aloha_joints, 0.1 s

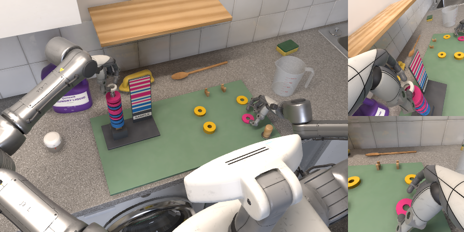R joints 14 90 -53 113 6 -16 128, 562 -428 40, 23 53 -82, 92 -40 0, 34, tips 14 16 125, 16 85 126, 7 47 80, -11 44 71. L joints 83 54 -62 97 98 -61 16, 691 79 282, -15 -14 -98, -66 75 0, 14, tips 16 -29 122, 18 -70 124, 7 -49 68, -11 -47 60. Torso joints 791. Camera -78 221 1054, 57 -28 -77, -41 -91 3
[1.446, 0.936, -1.074, 1.690, 1.708, -1.066, 0.277, 0.13, 0.016, -0.029, 0.122, 0.018, -0.070, 0.124, 0.007, -0.049, 0.068, -0.011, -0.047, 0.060, 0.243, 1.566, -0.918, 1.979, 0.101, -0.280, 2.230, 0.33, 0.014, 0.016, 0.125, 0.016, 0.085, 0.126, 0.007, 0.047, 0.080, -0.011, 0.044, 0.071, 0.791]

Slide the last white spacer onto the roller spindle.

[1.446, 0.936, -1.073, 1.689, 1.709, -1.067, 0.275, 0.00, 0.016, -0.033, 0.121, 0.019, -0.067, 0.123, 0.007, -0.048, 0.071, -0.011, -0.046, 0.062, 0.242, 1.567, -0.917, 1.979, 0.100, -0.280, 2.230, 0.32, 0.014, 0.017, 0.125, 0.017, 0.085, 0.126, 0.007, 0.047, 0.080, -0.011, 0.044, 0.072, 0.791]
